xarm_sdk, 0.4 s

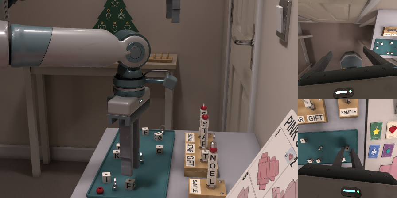R 519 -603 57, 0 0 -100, -39 -92 0, 28. L 691 -3 313, 0 0 -100, 0 -100 0, 128. Camera 485 -1440 468, 8 95 -29, 100 -9 0
right.set_servo_cartesian([518.9, -602.9, 56.6, 179.8, 0.1, -22.9])
right.set_gripper_position(185)
left.set_servo_cartesian([691.1, -3.3, 313.3, -179.9, 0.2, 0.1])
left.set_gripper_position(850)

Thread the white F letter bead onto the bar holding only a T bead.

right.set_servo_cartesian([517.5, -602.9, 41.5, 179.8, 0.1, -22.9])
left.set_servo_cartesian([690.6, -3.6, 313.7, -179.9, 0.1, 0.1])
